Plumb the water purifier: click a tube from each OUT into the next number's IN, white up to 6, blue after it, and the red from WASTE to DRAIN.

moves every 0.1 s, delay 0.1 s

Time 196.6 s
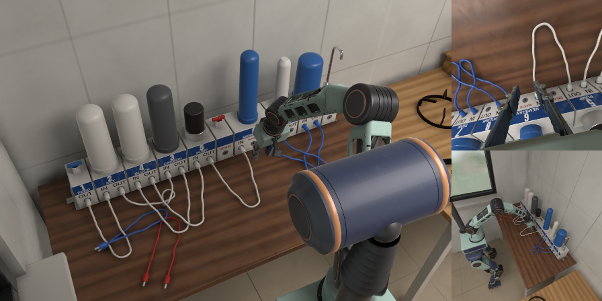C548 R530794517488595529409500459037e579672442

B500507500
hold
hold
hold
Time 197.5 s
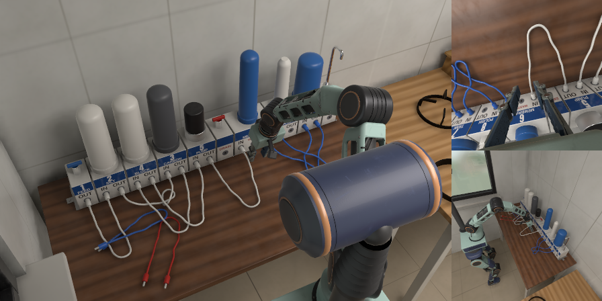C548 R525794515487595528409500458037e575671440

R457494473500488500500
R451495469500483500500
R449495469500478500500
R450497469500477500500e494507506
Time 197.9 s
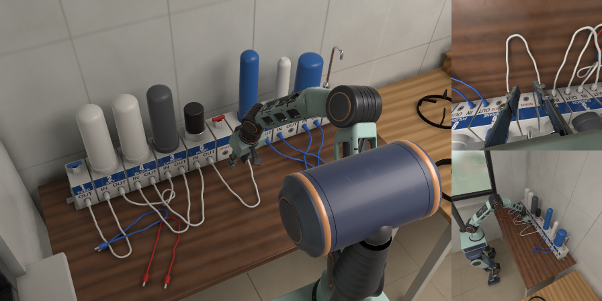C548 R505791503482595525420501440037e569670439

R450498469500476500500e492510509
R450499469499476500500e488512510
R449500469499476500500e486514512
R449501469500477500500e484516513
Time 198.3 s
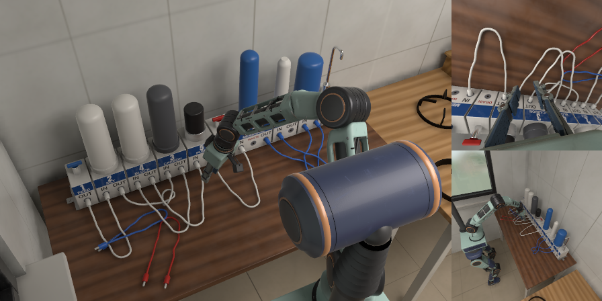C548 R483791489474595517447501415036e563675443

R448500469500477501500e480518512
R448500469500476501500e477521512
R449500470500476500500
R447500468500476500500
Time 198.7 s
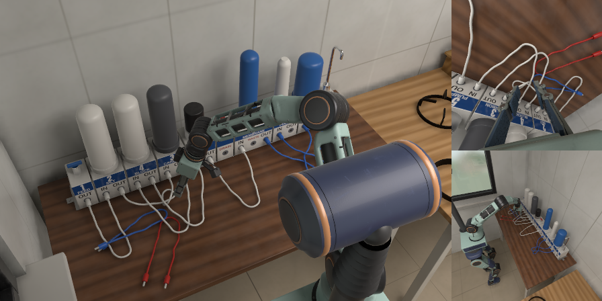C548 R460791476470595507481501402037e553684448

R448501468499476501500
R448502469499476501500
R448504470500476501500
R448508469501477501500e457535496
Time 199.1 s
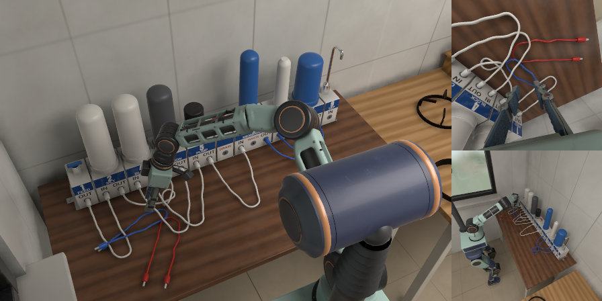C548 R437791462470595494518499402037e536697450

R450511470501478500500e454538490
R455514473500483500500
R458516475500487501500
R466515480500493501500
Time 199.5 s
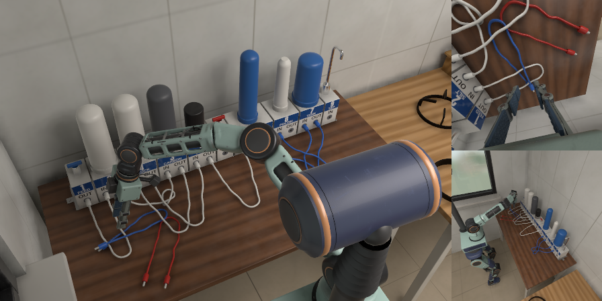C548 R415797450474595485546499411037e516713444

R475514485501497501500
R485513492
R493511497
R498506500
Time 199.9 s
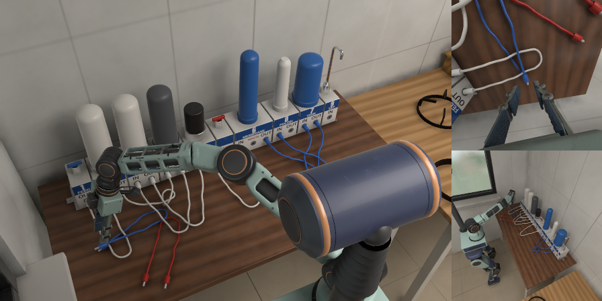C548 R406803444474595485551500414037e509719438

hold
hold
hold
R500500500
hold
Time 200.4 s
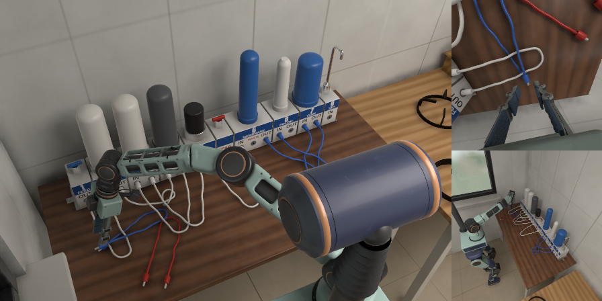C548 R405804444473595485550500414037e509719438

R499505499499500501488
R497515498499499502500
R496522497499498502500
R497523498499498501500
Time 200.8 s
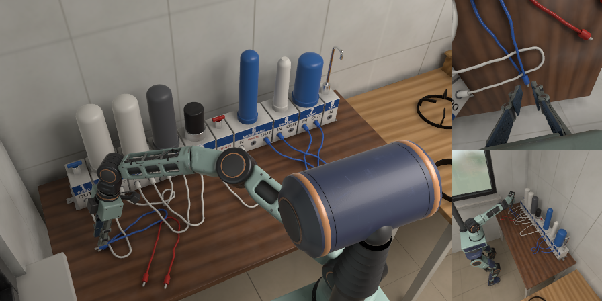C548 R404809443472594483552500414024e508723439

R499520499499499501500
R499514500
R500507500
R500503499
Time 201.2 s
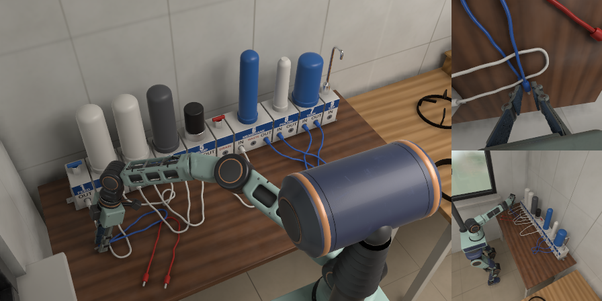C548 R404816443471594482552500415025e508727439

R500501500
hold
hold
R504499502500500501500
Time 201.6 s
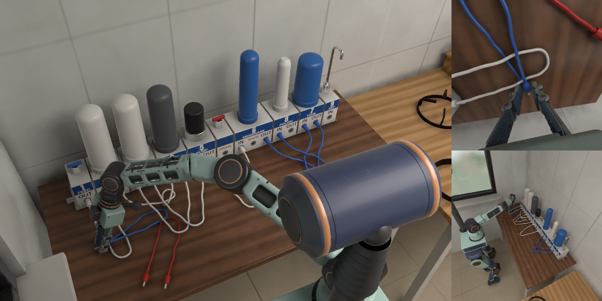C548 R404816443471594482552500415024e508727439

R508498505499500501500
R506499505499500501500
R501501502
hold
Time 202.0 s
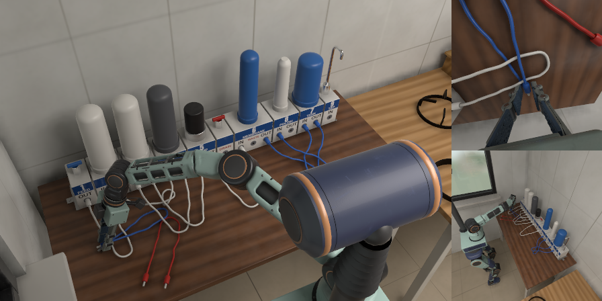C548 R406816444470593481552500415025e510726441

hold
hold
R503499501500502500500e504498504
R505498503500504500500e505496506
R504499503e504497504
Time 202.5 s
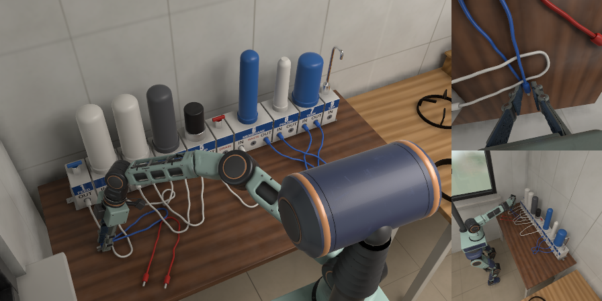C548 R407816445469594482551500414025e512725442

R501502501e500501501
Re499502500
hold
hold
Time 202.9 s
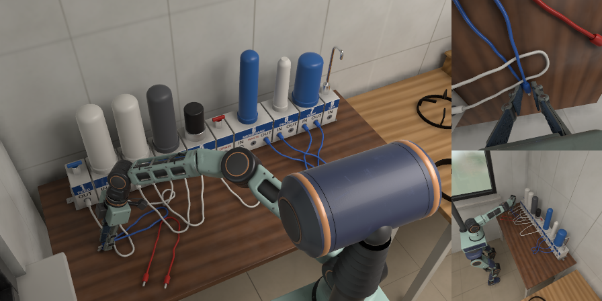C548 R407816445469593482550500413024e512725443

R500500500501500499475
hold
R500500500500500500500
hold
